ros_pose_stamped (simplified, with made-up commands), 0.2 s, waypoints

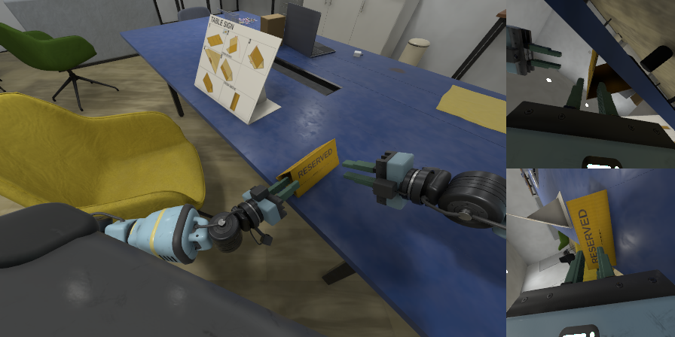R 573 -95 98, 44 75 -49, -26 -42 -87, 24. L 515 35 48, 87 -50 0, 43 75 -49, 26. Base. Camera 213 27 463, 59 22 -77, 36 -93 0
right_pose: {position: {x: 0.5735, y: -0.0950, z: 0.0977}, orientation: {x: -0.832, y: 0.231, z: -0.131, w: 0.488}}
right_gripper: {position: 0.0238}
left_pose: {position: {x: 0.5151, y: 0.0351, z: 0.0480}, orientation: {x: 0.002, y: 0.707, z: -0.350, w: 0.615}}
left_gripper: {position: 0.0257}
base: {forward: 0.0000, left: 0.0000, turn_left: 0.000}

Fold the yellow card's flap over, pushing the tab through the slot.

right_pose: {position: {x: 0.5670, y: -0.1049, z: 0.1163}, orientation: {x: -0.832, y: 0.230, z: -0.129, w: 0.488}}
left_pose: {position: {x: 0.4803, y: 0.0568, z: 0.0516}, orientation: {x: 0.002, y: 0.706, z: -0.351, w: 0.616}}
base: {forward: 0.0001, left: -0.0002, turn_left: 0.000}
